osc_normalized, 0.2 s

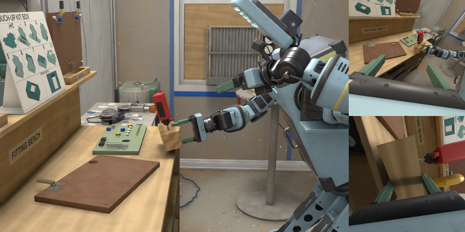R 522 -200 76, 96 18 -22, 22 2 97, 70. L 331 331 372, 61 -69 -39, -75 -66 -1, 110. Base. Camera 451 1593 600, 4 -97 -24, -100 -4 0

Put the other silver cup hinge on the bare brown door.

[-0.033, -0.058, -0.040, 0.021, -0.117, -0.116, -0.09, 0.000, 0.000, 0.000, 0.000, 0.000, 0.000, -1.00, 0.000, 0.000, 0.000]
